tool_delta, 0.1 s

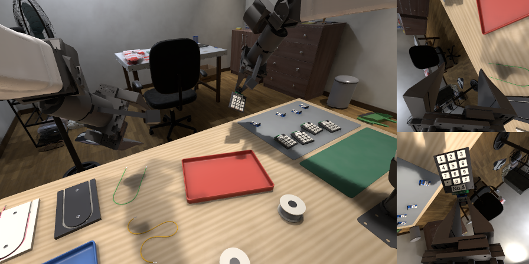R 126 232 612, -32 80 50, -92 -39 4, 19. L -138 237 396, 26 66 71, -32 75 -58, 75. Camera 396, -2 54 84, 100 4 0

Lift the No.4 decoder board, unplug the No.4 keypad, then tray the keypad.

R516518498493494513490 L508493503508500495500
